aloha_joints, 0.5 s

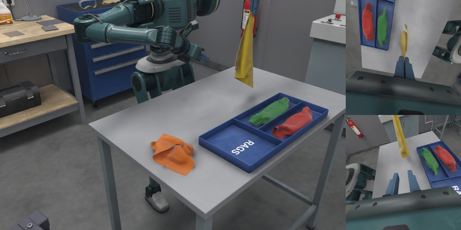R joints 85 72 -87 104 -37 62 -72, 430 -199 265, 1 85 -52, 100 -2 -2, 24. L joints 130 26 -107 89 -53 90 -31, 442 83 393, 1 -6 -100, -100 0 -1, 2. Torso joints 466. Base. Camera 1202 -1049 665, -65 58 -49, 67 74 -2
[2.273, 0.448, -1.863, 1.562, -0.926, 1.563, -0.540, 0.02, 1.490, 1.259, -1.526, 1.817, -0.650, 1.082, -1.249, 0.22, 0.466, 0.000, 0.000, 0.000]

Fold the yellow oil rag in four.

[2.283, 0.421, -1.873, 1.539, -0.937, 1.609, -0.552, 0.00, 1.445, 1.266, -1.521, 1.800, -0.604, 1.082, -1.333, 0.22, 0.466, 0.000, 0.000, 0.000]
